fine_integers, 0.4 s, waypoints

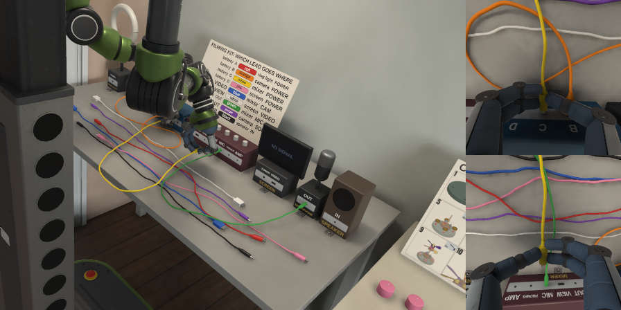R 349 -116 72, -1 7 -100, -11 99 7, 4, tips 0 -11 127, 12 10 130, -12 10 130. L 447 150 29, -3 -4 -100, 10 99 -4, 4, tips 0 11 127, 12 -10 130, -12 -10 130. Base. Camera -491 -863 742, 70 51 -50, 66 -73 18
34913,-11559,7248,1730,-31337,-1118,375,0,-1081,12684,1152,1019,13004,-1152,989,13022,44675,15024,2950,-1500,-31125,623,371,0,1084,12690,1152,-969,12969,-1151,-1024,13005,0,0,0

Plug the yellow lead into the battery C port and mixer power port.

34886,-11527,7277,1729,-31338,-1117,0,0,-110,12098,1152,115,12489,-1151,38,12478,45921,15035,3136,-1519,-31336,516,0,0,115,12095,1152,-125,12491,-1152,-63,12457,14,53,2
